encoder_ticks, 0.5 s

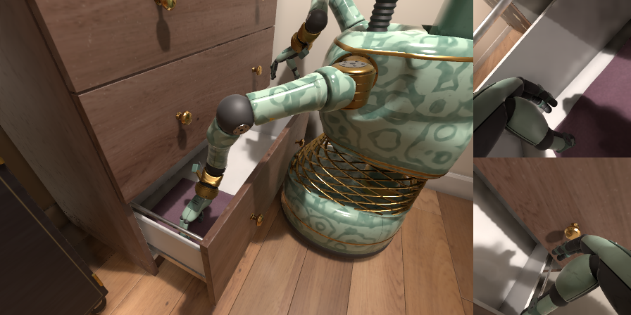R joints 139 19 76 137 103 89 -67, 278 -95 452, -11 -25 -96, 98 -18 -6, 81, tips 13 -10 103, 18 89 104, 3 90 105. L joints 86 46 31 87 52 56 -22, 354 388 154, 6 -1 -100, -9 -100 0, 45, tips 13 -10 105, 17 -67 105, 3 -67 105. Torso joints 114. Camera 58 673 705, 38 -70 -61, -88 -47 0
3635,2264,2911,3602,3218,3060,1287,81,13,-10,103,18,89,104,3,90,105,3023,2571,2396,3036,2641,2689,1800,45,13,-10,105,17,-67,105,3,-67,105,114

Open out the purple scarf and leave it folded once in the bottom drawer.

3635,2264,2911,3603,3218,3060,1287,81,13,-10,103,18,89,104,3,90,105,3029,2584,2389,3035,2661,2693,1790,27,13,-19,104,17,-60,105,3,-63,105,114
